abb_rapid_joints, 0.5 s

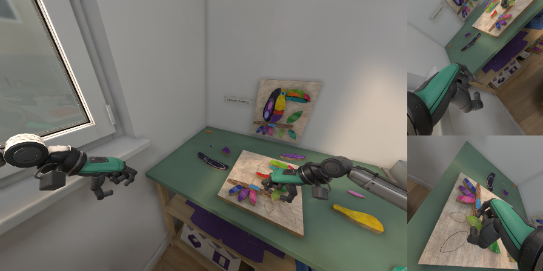R joints 49 67 -45 105 86 -58 -24, 511 -249 844, 0 -1 -100, 64 77 -1, 13, tips 17 27 106, 17 66 108, 6 44 65, -10 42 58, -22 41 52. L joints 76 91 -64 126 95 -55 -5, 437 270 946, -1 0 -100, -77 64 1, 17, tips 17 -25 106, 17 -69 108, 6 -43 74, -10 -40 66, -21 -39 60. Torso joints 212. Base. Camera 168 3 1288, 87 4 -48, 4 -100 -1
T_ROB_R: MoveAbsJ [49.0,66.5,-44.7,105.1,85.7,-57.9,-23.6], vmax, fine, tool0;
T_ROB_R: g_MoveTo 13.2;
T_ROB_R: Set_thumb [17.4,26.8,106.4];
T_ROB_R: Set_index [17.4,65.6,107.6];
T_ROB_R: Set_middle [6.3,44.4,64.6];
T_ROB_R: Set_ring [-9.7,41.8,57.9];
T_ROB_R: Set_little [-21.6,41.2,52.0];
T_ROB_L: MoveAbsJ [75.6,90.6,-63.8,125.8,95.1,-55.5,-5.5], vmax, fine, tool0;
T_ROB_L: g_MoveTo 16.9;
T_ROB_L: Set_thumb [16.9,-24.5,106.4];
T_ROB_L: Set_index [16.9,-69.4,107.6];
T_ROB_L: Set_middle [6.3,-43.5,74.1];
T_ROB_L: Set_ring [-9.9,-40.3,66.0];
T_ROB_L: Set_little [-20.9,-38.7,59.6];
Set_torso [212.1];
Set_base [0.0,0.0,0.0];

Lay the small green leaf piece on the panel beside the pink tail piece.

T_ROB_R: MoveAbsJ [49.5,63.5,-45.0,104.8,92.1,-63.0,-37.7], vmax, fine, tool0;
T_ROB_R: g_MoveTo 9.5;
T_ROB_R: Set_thumb [17.1,28.5,105.2];
T_ROB_R: Set_index [17.8,61.6,106.3];
T_ROB_R: Set_middle [6.3,43.9,64.9];
T_ROB_R: Set_ring [-9.8,41.9,57.8];
T_ROB_R: Set_little [-21.3,41.3,51.9];
T_ROB_L: g_MoveTo 16.8;
T_ROB_L: Set_thumb [16.8,-24.6,106.3];
T_ROB_L: Set_index [16.6,-70.0,108.3];
T_ROB_L: Set_middle [6.3,-43.5,74.2];
T_ROB_L: Set_little [-21.4,-39.0,58.9];
Set_base [0.0,-0.2,0.0];
